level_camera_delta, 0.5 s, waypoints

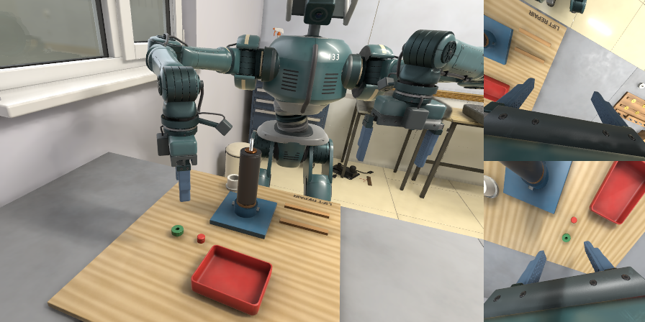R -105 311 490, 0 100 0, 29 0 -96, 74. L 325 226 506, 0 100 0, 100 0 -10, 110. Base. Camera 456, 3 45 89, 100 -7 0

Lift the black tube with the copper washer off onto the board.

R573401539500569501500 L500500500 B500500500
